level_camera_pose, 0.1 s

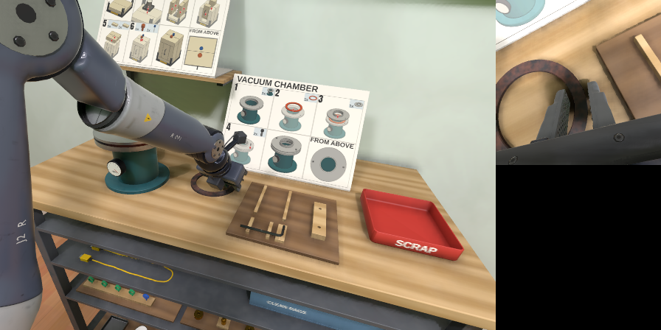R -11 389 588, 28 79 55, 90 0 -45, 25. Base. Camera 405, 4 48 88, 100 -8 0
R497597397528579555590500455025 B500500500

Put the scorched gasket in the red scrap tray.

R497597397528579555590500455000
